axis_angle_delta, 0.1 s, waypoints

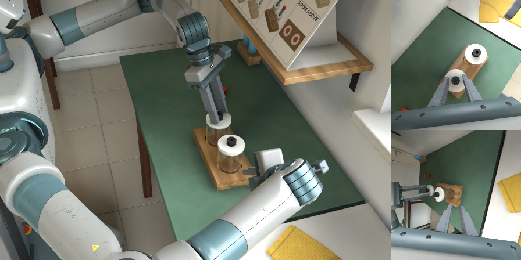R 580 -344 944, 0 71 -71, 1 -71 -71, 26. L 592 -75 928, 24 -24 -94, -70 -71 0, 42. Base. Camera 251 -992 1720, 21 72 -66, 96 -27 1

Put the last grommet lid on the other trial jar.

right position: 0.0 0.0 0.0; rotation: -0.32 0.94 0.08 0.3
left position: -0.4 0.4 2.0; rotation: 0.75 -0.65 0.10 0.2
base: 0.0 0.0 0.0
